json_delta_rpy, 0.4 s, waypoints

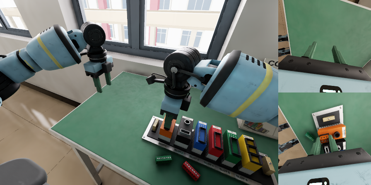R 508 57 114, -1 0 -100, 100 -2 -1, 27. L 550 359 147, 1 0 -100, 100 -1 1, 53. Base. Camera 219 37 438, 73 34 -60, 42 -91 0

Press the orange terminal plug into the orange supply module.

{"right": {"position": {"x": -0.9, "y": -0.4, "z": -13.8}, "rotation": {"roll": -0.1, "pitch": 0.1, "yaw": 0.0}, "grip": 0.00}, "left": {"position": {"x": 0.2, "y": -0.1, "z": 0.0}}, "base": {"forward": -0.1, "left": 0.0, "turn_left": 0.0}}
